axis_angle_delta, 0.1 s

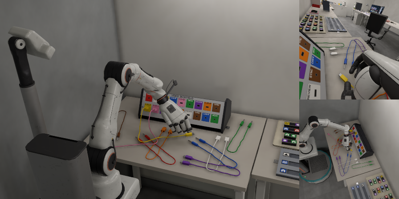R 643 -170 48, 32 -17 -93, -63 -77 -7, 16, tips 24 40 155, 24 94 157, 9 62 105, -14 57 94, -30 55 84. Base. Camera -919 -698 1178, 79 36 -50, 38 -92 -7

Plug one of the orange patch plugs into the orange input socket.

position: 0.0 3.8 1.4; rotation: -0.04 0.05 1.00 15.5; gripper: 1.6; thumb: 0.0 0.0 0.0; index: 0.0 0.0 0.0; middle: 0.0 0.0 0.0; ring: 0.0 0.0 0.0; little: 0.0 0.0 0.0
base: 0.0 0.0 0.0
